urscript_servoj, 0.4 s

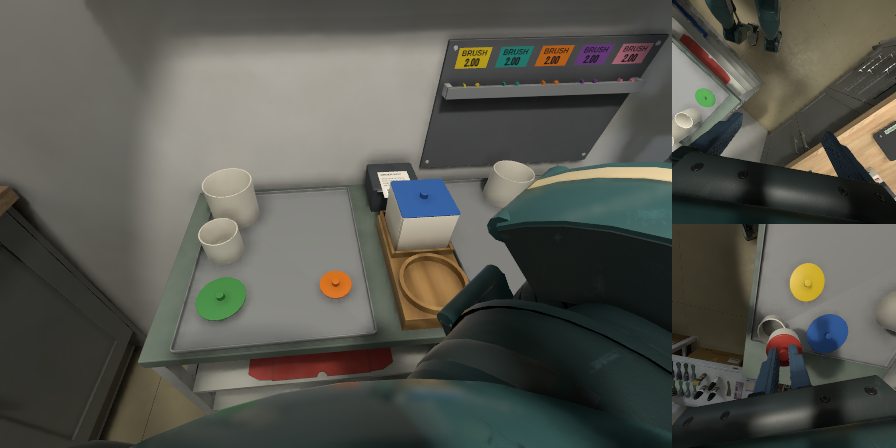R joints 92 134 -88 80 -92 93 -135, 6 -719 1023, 0 0 -100, 99 -17 0, 14. L joints 151 59 -112 109 -51 109 -129, 331 279 1273, 0 0 -100, 0 100 0, 110. Torso joints 446. Base. Head -40 45. Camera 91 -52 1376, 54 -46 -71, -65 -76 0
servoj([1.5999, 2.3443, -1.5340, 1.3990, -1.6001, 1.6263, -2.3505]) # right
rq_move(222) # right
servoj([2.6308, 1.0301, -1.9625, 1.9066, -0.8956, 1.9040, -2.2549]) # left
rq_move(0) # left
set_torso([0.446])
set_base([0.000, 0.000, 0.0000])
set_head([-0.7023, 0.7869])

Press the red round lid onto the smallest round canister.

servoj([1.6953, 2.3452, -1.6930, 1.3254, -1.6468, 1.5197, -2.4079]) # right
rq_move(254) # right
servoj([2.6298, 1.0325, -1.9636, 1.9099, -0.8979, 1.9022, -2.2549]) # left
set_torso([0.447])
